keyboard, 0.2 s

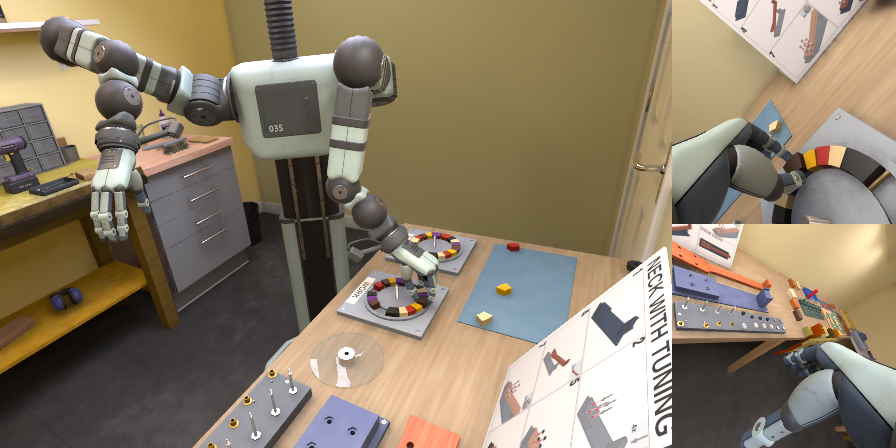R -357 254 602, 0 100 0, 1 0 -100, 81, tips 13 -10 103, 18 89 104, 3 90 105, -11 90 102. L 128 496 662, 9 99 -7, -85 11 51, 6, tips 13 -26 104, 13 -52 105, 6 -38 53, -9 -36 47. Base. Camera 526, -4 43 90, 100 9 0

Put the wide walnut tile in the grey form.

L> a2 f1 w2 x6
